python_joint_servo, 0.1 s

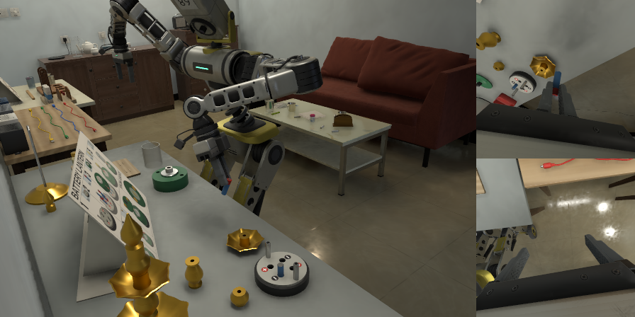R joints 142 11 94 110 42 64 72, 160 -553 275, 0 0 -100, 0 -100 0, 110. L joints 116 72 -126 118 -102 96 -18, 357 404 153, -6 40 -92, -89 -44 -13, 13. Torso joints 357. Base. Camera 904 1127 614, -58 -70 -41, -75 66 -6
right.servo_j([2.486, 0.188, 1.632, 1.928, 0.736, 1.110, 1.263])
right.gripper.move(0.110)
left.servo_j([2.032, 1.259, -2.197, 2.064, -1.788, 1.670, -0.314])
left.gripper.move(0.013)
torso.move(0.357)
base.move(0.000, 0.000, 0.000)

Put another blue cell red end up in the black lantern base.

right.servo_j([2.485, 0.188, 1.633, 1.929, 0.737, 1.108, 1.262])
left.servo_j([2.009, 1.311, -2.209, 1.925, -1.895, 1.704, -0.550])
left.gripper.move(0.000)
